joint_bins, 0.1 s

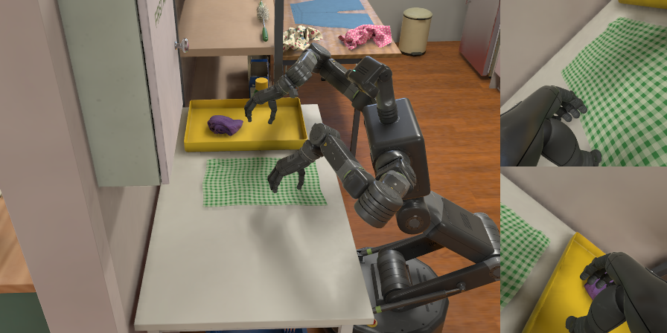R joints 133 38 -85 114 -106 88 -107, 532 -102 996, 17 -1 -99, 98 6 17, 59, tips 15 10 125, 21 84 125, 4 85 125, -13 85 121, -28 87 109. L joints -23 116 70 135 88 -80 70, 426 224 939, 1 0 -100, -100 -1 -1, 60, tips 15 -10 124, 21 -84 125, 4 -84 125, -12 -85 122, -28 -87 110. Torso joints 122. Base. Camera 432 1618 1976, 7 -82 -57, -100 -7 -2

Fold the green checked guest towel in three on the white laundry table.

128 119 130 130 133 131 136 158 128 128 128 128 128 128 128 128 128 128 128 128 128 128 128 128 128 128 128 128 128 128 159 128 128 128 128 128 128 128 128 128 128 128 128 128 128 128 128 128 128 128
